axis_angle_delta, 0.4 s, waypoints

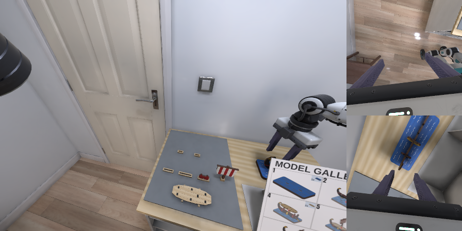R 432 -506 152, 0 -1 -100, -100 -1 0, 60. L 329 501 368, 0 0 -100, 0 -100 0, 128. Base. Camera 158 -10 593, 82 -9 -57, -11 -99 0

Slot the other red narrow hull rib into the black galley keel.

right position: 0.1 13.4 1.9; rotation: 0.03 0.00 1.00 24.3
left position: 0.0 0.0 0.0
base: 0.0 0.0 0.0
